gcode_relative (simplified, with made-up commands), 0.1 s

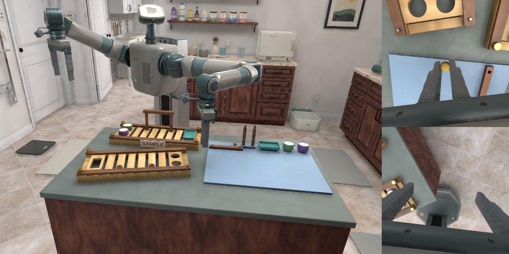R 603 1 317, 0 0 -100, 0 -100 0, 128. L 356 669 99, -1 -1 -100, -66 -75 1, 17. Base. Camera 1192 1304 636, -70 -59 -40, -66 75 2

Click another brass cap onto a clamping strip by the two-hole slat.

T2 G91 G1 X23.5 Y1.7 Z-1.3 A0.0 B0.0 C0.0 S0.0
